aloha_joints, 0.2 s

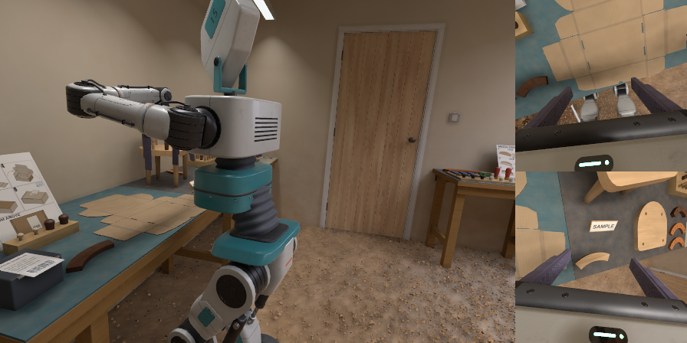R joints 109 57 -101 113 72 -104 51, 477 -374 239, 25 -46 -85, -6 -88 46, 128. L joints 101 14 -84 102 102 -96 89, 373 -3 233, 0 0 -100, 0 -100 0, 128. Torso joints 312. Base. Camera -419 777 434, 43 -88 -20, -89 -45 5
[1.757, 0.236, -1.466, 1.776, 1.780, -1.677, 1.562, 1.00, 1.894, 0.995, -1.756, 1.977, 1.263, -1.823, 0.898, 1.00, 0.312, 0.000, 0.000, 0.000]

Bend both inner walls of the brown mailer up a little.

[1.757, 0.236, -1.466, 1.775, 1.780, -1.678, 1.561, 1.00, 1.871, 0.997, -1.745, 1.952, 1.293, -1.796, 0.873, 1.00, 0.312, 0.000, 0.000, 0.000]
